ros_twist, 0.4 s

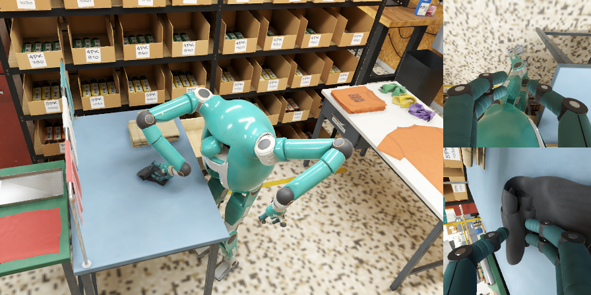R 336 -238 846, 24 -80 -56, -17 53 -83, 22, tips 0 -20 145, 12 19 146, -12 19 147. L 162 415 961, -11 -23 -97, 91 -41 0, 27, tips 0 23 146, 12 -21 147, -12 -21 147. Base. Camera 1125 980 2279, -55 -52 -65, -74 66 10

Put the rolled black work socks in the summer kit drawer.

right_twist: {linear: {x: -0.013, y: 0.044, z: -0.002}, angular: {x: 0.19, y: 0.07, z: 0.02}}
right_gripper: {position: 0.022}
right_thumb: {thumb_x: 0.000, thumb_y: 0.000, thumb_z: 0.000}
right_index: {index_x: 0.000, index_y: 0.000, index_z: 0.000}
right_middle: {middle_x: 0.000, middle_y: 0.000, middle_z: 0.000}
left_twist: {linear: {x: 0.000, y: 0.000, z: 0.000}, angular: {x: 0.00, y: 0.00, z: 0.00}}
left_gripper: {position: 0.027}
left_thumb: {thumb_x: 0.000, thumb_y: 0.000, thumb_z: 0.000}
left_index: {index_x: 0.000, index_y: 0.000, index_z: 0.000}
left_middle: {middle_x: 0.000, middle_y: 0.000, middle_z: 0.000}
cmd_vel: {linear: {x: 0.000, y: 0.000}, angular: {z: 0.000}}
